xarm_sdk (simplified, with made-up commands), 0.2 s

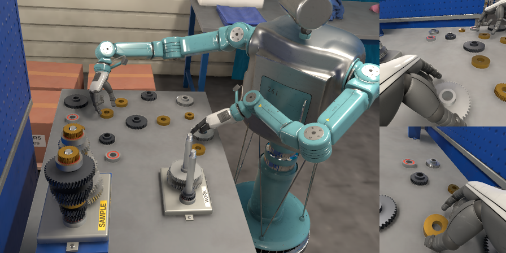R 511 -547 34, -4 42 -91, 100 10 0, 40, tips 15 9 124, 15 84 125, 6 44 75. L 343 -199 32, -14 -57 -81, -97 25 -1, 65, tips 15 8 124, 15 -101 125, 6 -43 74. Base. Camera 1396 453 879, -68 -46 -57, -61 78 10
right.set_servo_cartesian([510.5, -546.9, 34.0, -180.0, -25.0, 95.6])
right.set_gripper_position(351)
right.move_thumb(15.0, 9.4, 124.1)
right.move_index(14.8, 84.4, 124.9)
right.move_middle(6.2, 43.7, 74.7)
left.set_servo_cartesian([343.5, -199.0, 32.1, -179.6, -35.8, -104.8])
left.set_gripper_position(580)
left.move_thumb(15.4, 8.1, 123.9)
left.move_index(14.9, -101.4, 124.9)
left.move_middle(6.2, -43.3, 73.8)
base.move(0.0, 0.0, 0.0)

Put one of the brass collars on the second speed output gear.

right.set_servo_cartesian([509.8, -548.7, 31.7, -179.9, -24.6, 95.2])
right.set_gripper_position(348)
right.move_thumb(15.1, 9.7, 124.1)
right.move_index(14.9, 84.6, 124.9)
right.move_middle(6.2, 43.7, 74.8)
left.set_gripper_position(577)
left.move_thumb(15.5, 7.9, 124.0)
left.move_index(15.7, -101.2, 124.9)
left.move_middle(6.2, -43.2, 74.1)
base.move(0.2, 0.1, 0.0)
